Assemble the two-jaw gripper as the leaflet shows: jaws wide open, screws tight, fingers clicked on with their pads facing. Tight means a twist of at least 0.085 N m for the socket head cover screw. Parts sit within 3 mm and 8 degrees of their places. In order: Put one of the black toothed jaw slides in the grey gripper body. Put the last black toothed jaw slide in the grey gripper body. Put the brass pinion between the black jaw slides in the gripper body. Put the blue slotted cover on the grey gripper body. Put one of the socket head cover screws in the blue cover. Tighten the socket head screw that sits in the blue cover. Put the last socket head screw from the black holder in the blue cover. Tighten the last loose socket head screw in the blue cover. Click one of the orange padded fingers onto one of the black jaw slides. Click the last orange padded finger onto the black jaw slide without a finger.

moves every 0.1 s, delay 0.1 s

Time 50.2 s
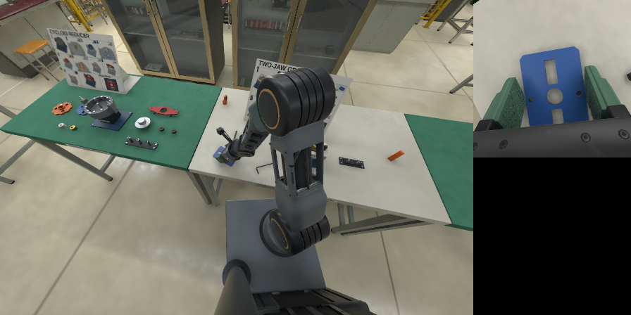C559 R484662350448580531552500585071e524545303

hold
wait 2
R500493500
R501485501
R507474504501505500500
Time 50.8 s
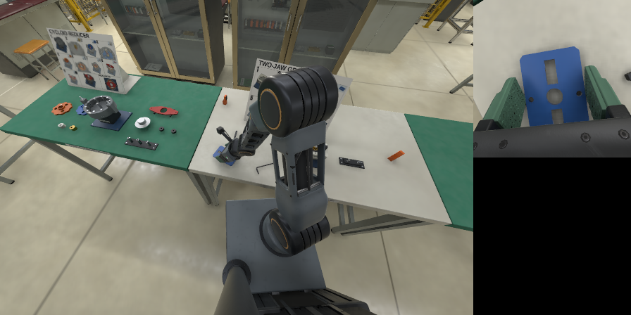C559 R484659350448580531552500585071e525543300

R517468507502512500500
R528468510501520499500
R538473513499526499500
R545478513498531499500
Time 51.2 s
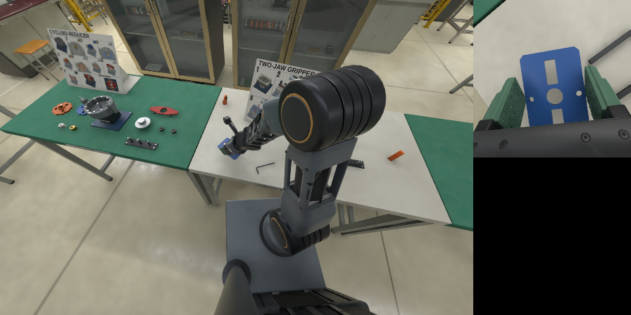C559 R495646354460580545573499568071e532536287

R547480512497534499500
R542484509497531499500
R536487507498526500500
R535490505498524500500
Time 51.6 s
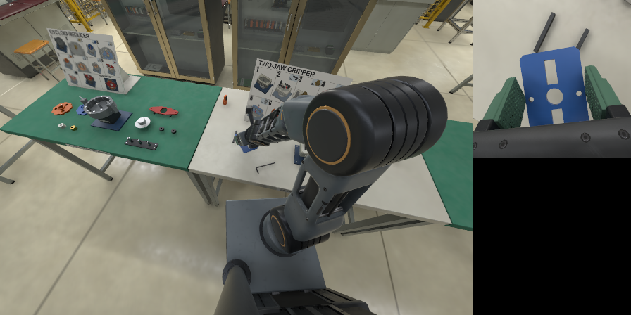C559 R513639358483582555595500530071e536534278

R540490504498528501500
R545488504499533501500
R548488503499536501500
R548489501499536501500
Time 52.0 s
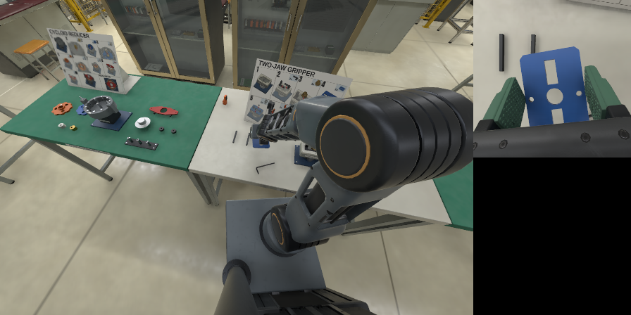C559 R532635359507583555599502484071e538533273

R547490499499535501500
R546491497500535500500
R546493495500536500500
R546494494500536500500
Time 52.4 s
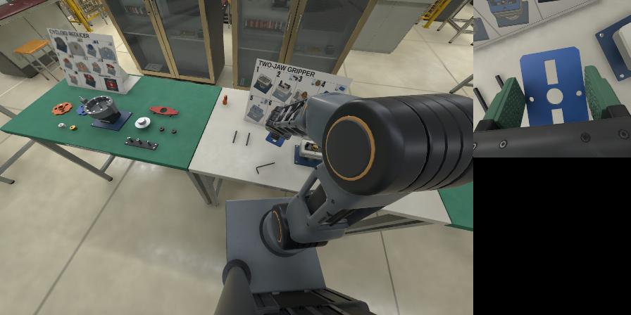C559 R552631358533583544577503437071e539533273

R545495493501535500500
R544496491501535499500
R544497489501536498500
R543498488500535498500
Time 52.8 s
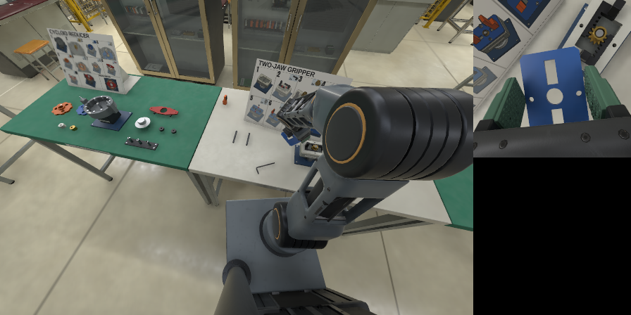C559 R571629354552583523535505406071e541534278

R540501487500533498500
R536503487499531497500
R529506488499526497500
R523508490498520497500
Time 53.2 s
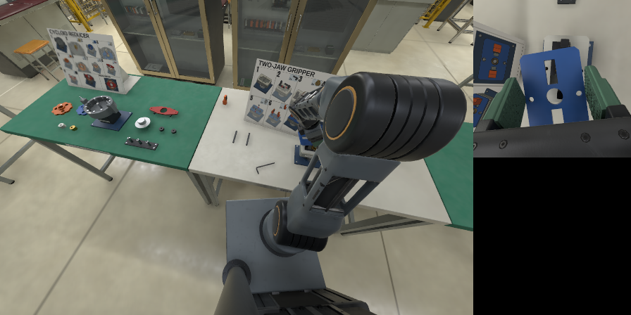C559 R586630349559581497491504400071e544536286

R515509492497513498500
R508510495497507499500
R504506498498503500500
R501502500
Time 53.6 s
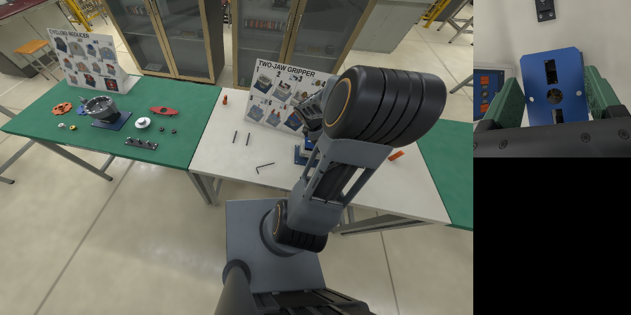C559 R590634346559579486478500403071e547538292

hold
hold
R500500500
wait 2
R500502499
R501505498
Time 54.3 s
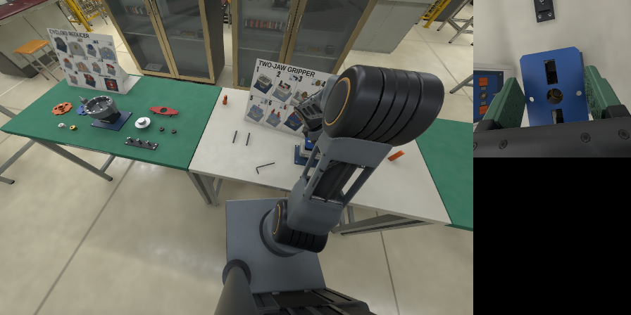C559 R590634346559579486478500403071e547538292

R501506499
R500505500
R500505500
R500505500
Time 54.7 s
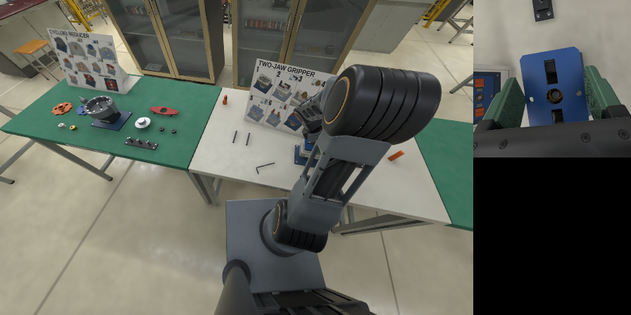C559 R591636346559579486478500403071e547538293

hold
hold
hold
R500502500
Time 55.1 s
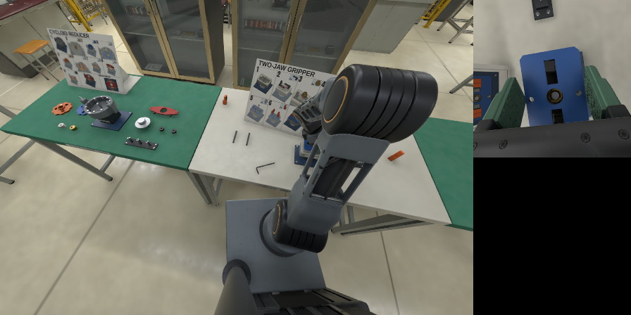C559 R591637346559579486478500403071e547539294

R500505500
R500506500
R500507500
R500507500
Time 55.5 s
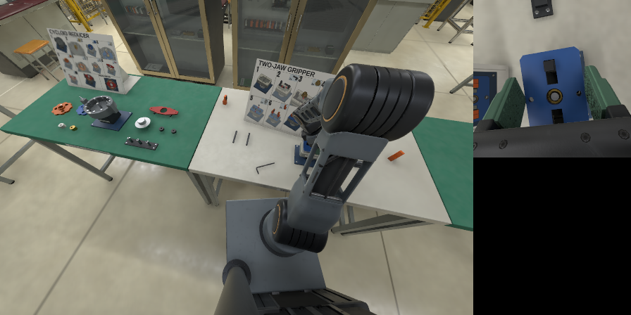C559 R591640346559579486478500403071e548539296

R500506500
R500505500
R500504500
hold
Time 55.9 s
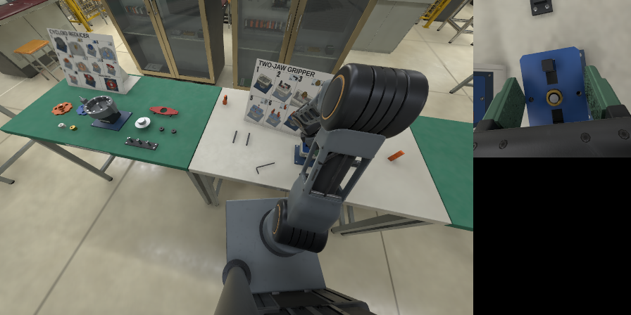C559 R591642346559579486478500403071e548540297

R500502500
hold
hold
R500502500501500500514
R500502500501500500513
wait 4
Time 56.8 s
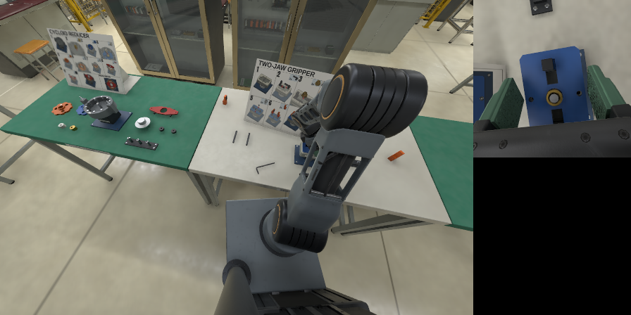C559 R591642346559579486478500403084e548540297

hold
hold
R500493500
R501486500500501500500
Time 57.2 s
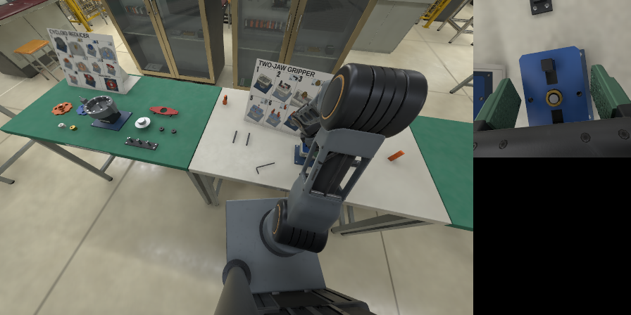C559 R591641346559579487478500403084e548540296

R505478499503503502500
R511475499505505504460
R522483497506510509460
R533496495506515514460
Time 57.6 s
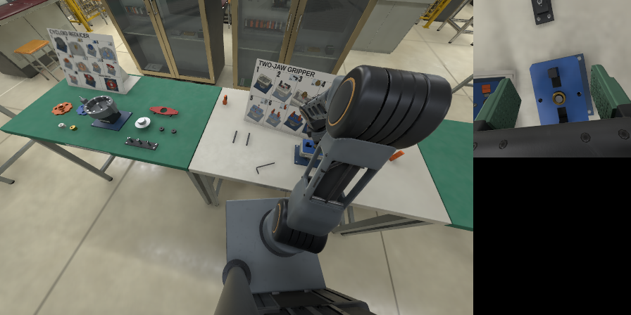C559 R596633345552584487469504405083e549537290

R543508494507518519460
R548516493509519521460
R548522494512518521465
R545526495512515519500
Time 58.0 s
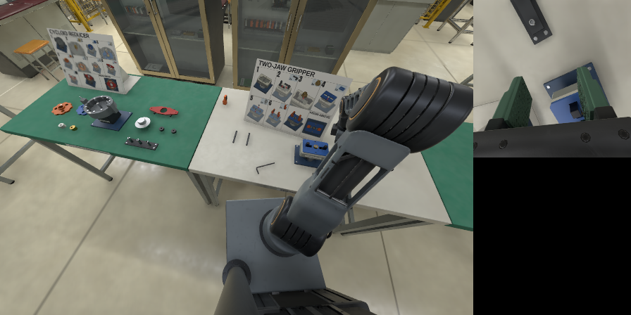C559 R615639342520597489443503418047e563542293

R538529496511512515500
R530530497509509511500
R518524498505505507500
R508517499502502504500
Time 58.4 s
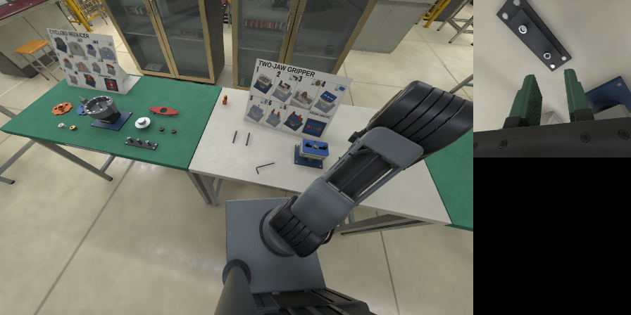C559 R628651341501600500432501427030e577550296

R502509500
hold
hold
hold
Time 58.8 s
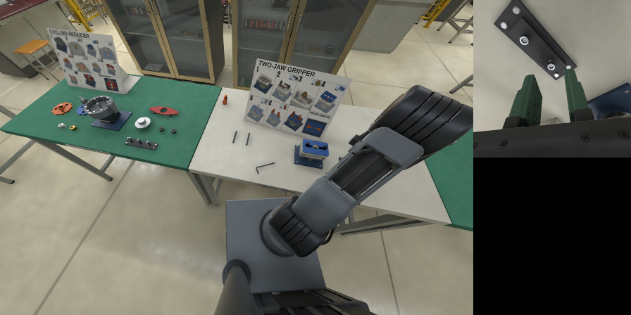C559 R629653341500600501432500427030e579551297

hold
R499503501500500500492
R498508501
R497513501
R497516501
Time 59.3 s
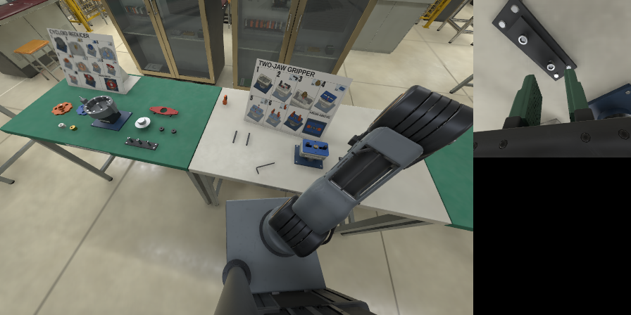C559 R628655341500600501432500427030e579552298

R498514501
R499510500
R500505500
hold
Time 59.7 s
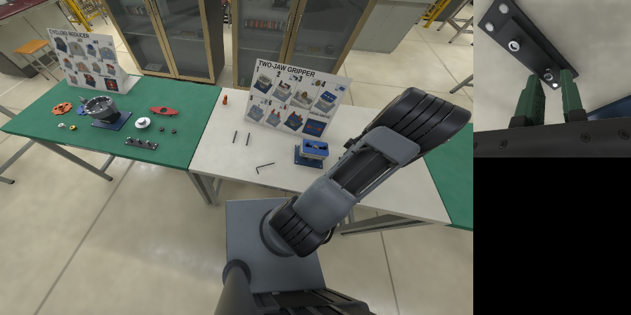C559 R627661342500600501432500427022e581554300

hold
R500500500499500500478
hold
R500500500500500500500
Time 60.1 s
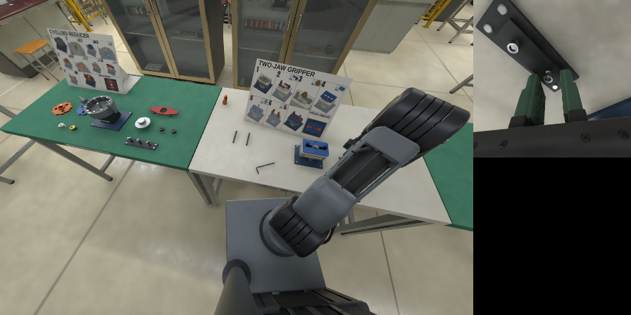C559 R627661342500600500432500427022e581554300

hold
hold
hold
hold
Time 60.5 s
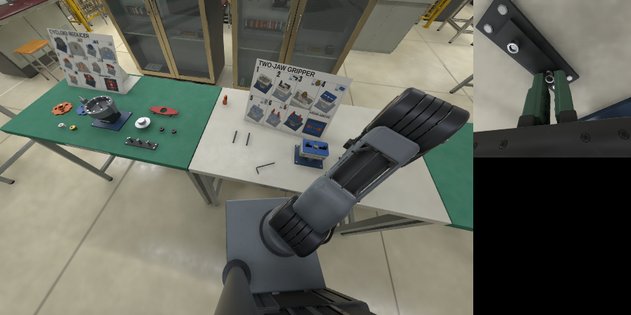C559 R627661342500600500432500427009e581554300

hold
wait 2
R500493500
R499484500
R495472502502498498500
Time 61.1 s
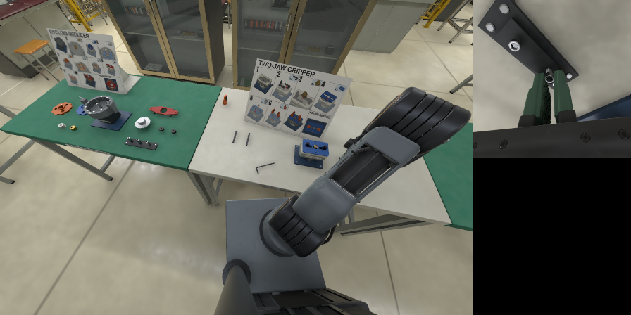C559 R627658342500600500432500427009e579553299

R489462504503494497500
R477458508503488496500
R464460511502483497500
R454467514501478498500
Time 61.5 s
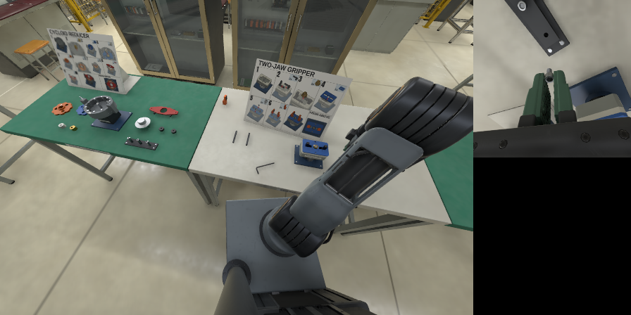C559 R618641345505600505445507417009e567543292

R449474515500475499500
R447483515499473500500
R449491514498473501500
R456500512497477502500
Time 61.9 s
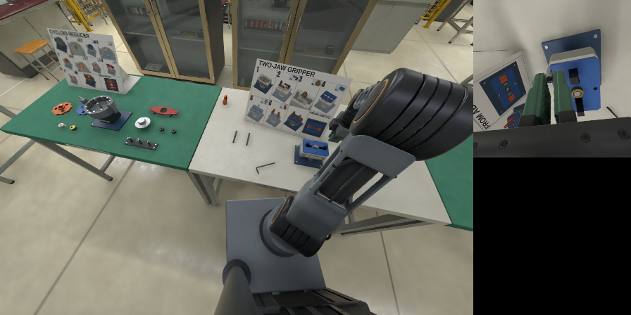C559 R596633351504600506480506402009e555538288

R466506509496483502500
R479511505496489502500
R490512503497494502500
R496508501498498502500
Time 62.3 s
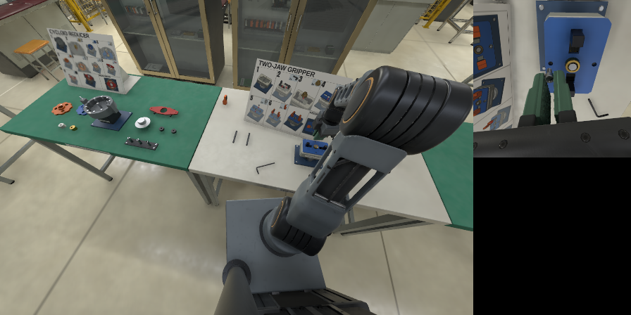C559 R586636354501600501499501400009e554539291

R499503500
hold
hold
R499503501500499500500
R498506501
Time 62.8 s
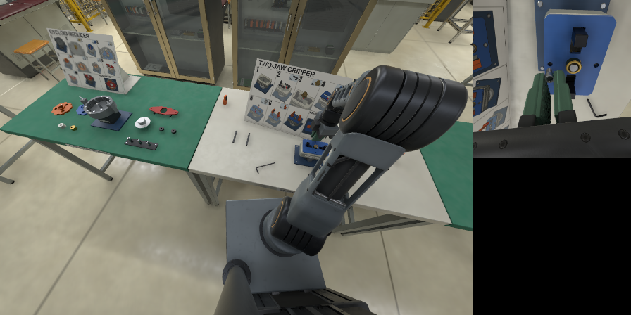C559 R585637354500600500499500400009e554539292

R498508500
R499507500
R500505500
R501504500
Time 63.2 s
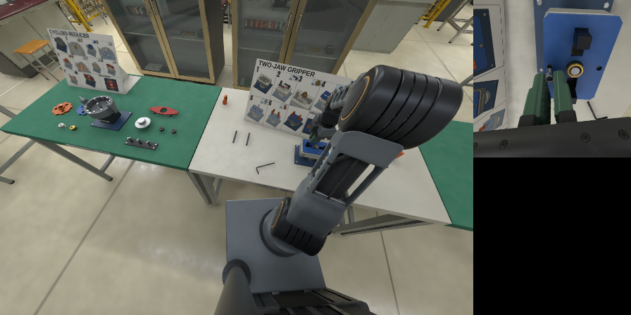C559 R585640354500600500500500400009e555540293

R500505500
R500505500
R500505500
R500504500
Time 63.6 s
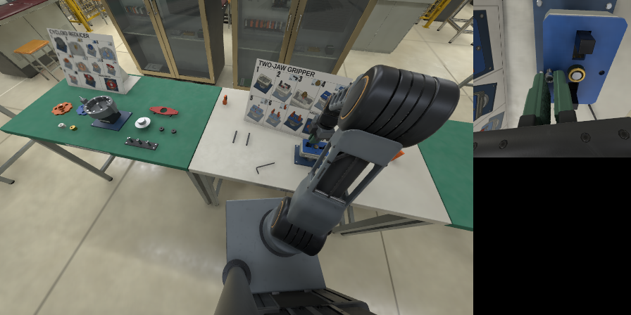C559 R585642354500600500500500400009e555540294

R500504500
hold
hold
R501503503500524501500
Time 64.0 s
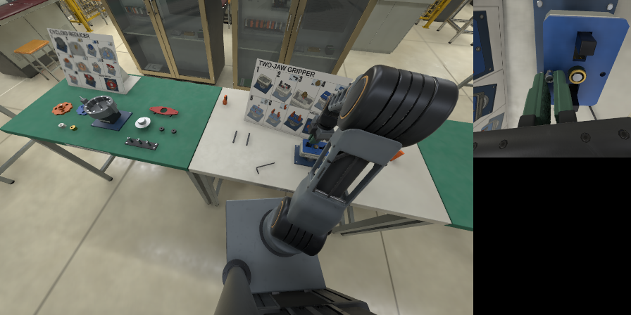C559 R585642354500600500500500400009e555540295

R501504505500549501500
R503504506500559501500
R504504505500560501500
R505504504500561501500
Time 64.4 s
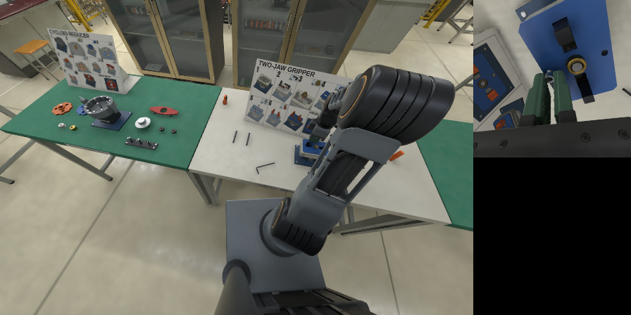C559 R586642356501600500437501423009e556541296

R505504503500561501500
R506504501501560501500
R507504500501560501500
R507504498501561501500
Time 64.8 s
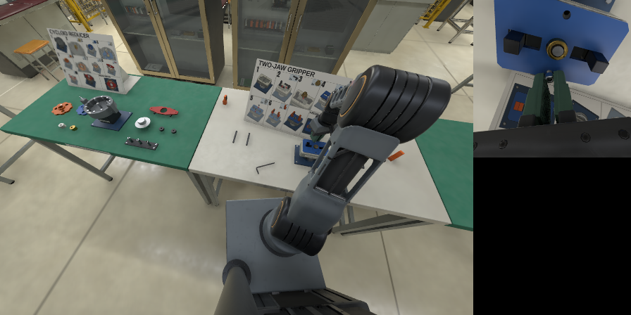C559 R588642357501600500400501501009e558542297

R506504497500561501500
R505504495500560501500
R504504495500560501500
R503501493500560501500
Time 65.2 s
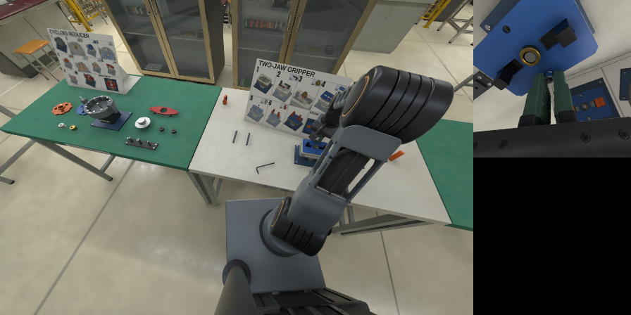C559 R591643356500600500438500579009e558542297

R502501493500560500500
R500501493500560500500
R499501494500556500500
R499501496500535500500
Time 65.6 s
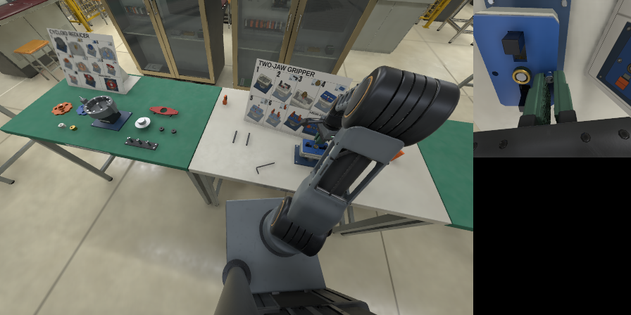C559 R591643353500600500523500597009e558541295

R499501499500513500500
hold
hold
R500501500500499500514
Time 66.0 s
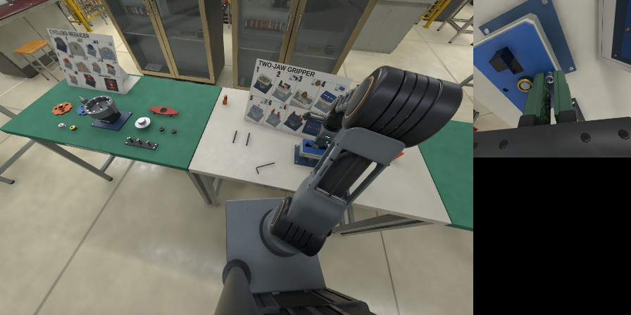C559 R591643352500600500543500590009e558541295

R500501500500499500505
hold
hold
hold
hold
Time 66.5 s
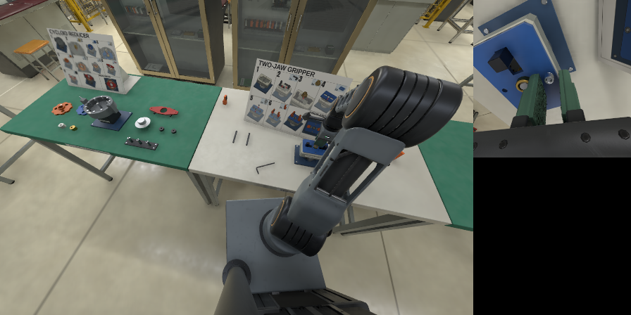C559 R591643352500600500543500591014e558541295

R500500501500496500500
R500499503500475500500
R501499505500453500500
R500500507500442500500
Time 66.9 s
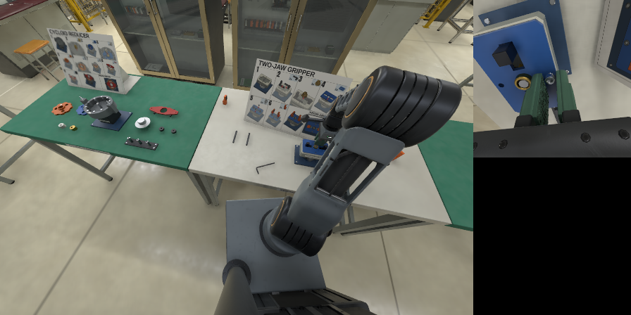C559 R591643353500600500508500600014e558541296

R499500507500440499500
R497500506500441499500
R496500505500441499500
R495500505499440500500
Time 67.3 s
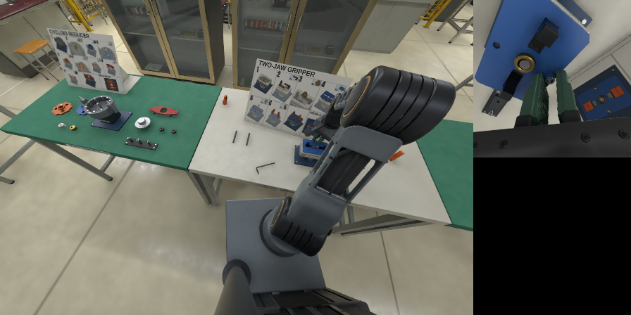C559 R590643356500600500427500569014e558542297

R495500503499440500500
R494500501500441499500
R493500500500441499500
R493500499500440499500
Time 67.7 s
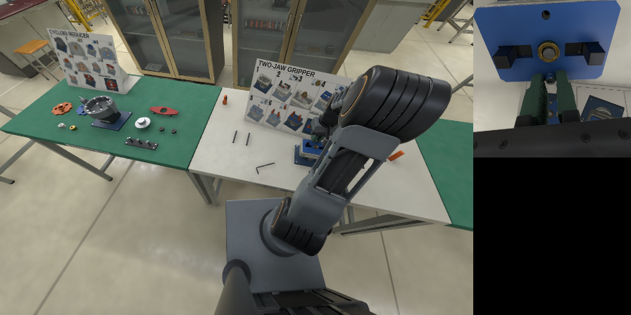C559 R588643357500600500401500486014e557542297

R494500498499440500500
R495499496499440500500
R496500495500441499486
R497500494500441499500
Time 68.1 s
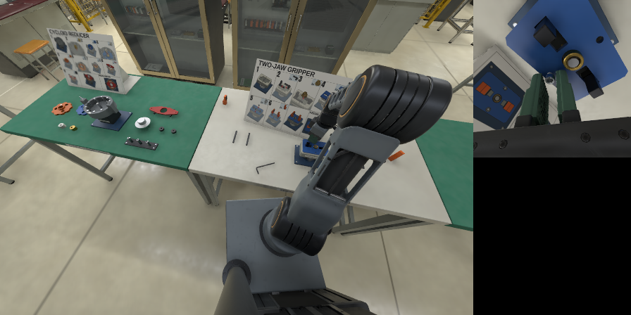C559 R585643355500600500449500414014e556541296

R498500494500444500500
R499500497500465500500
R500500499500492500500
R500500503500523500500
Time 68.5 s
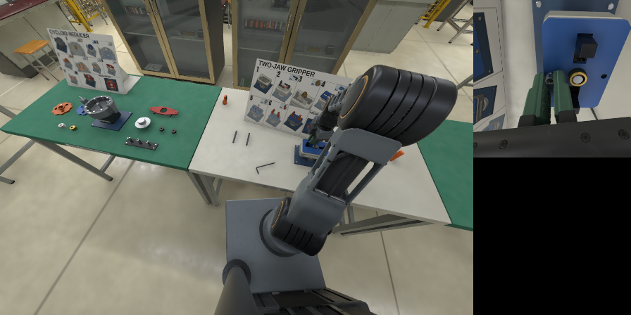C559 R585643354500600500498500400009e556540295

R501500505500547500500
R503500506500558501500
R504500506501559501500
R505500505501559500500
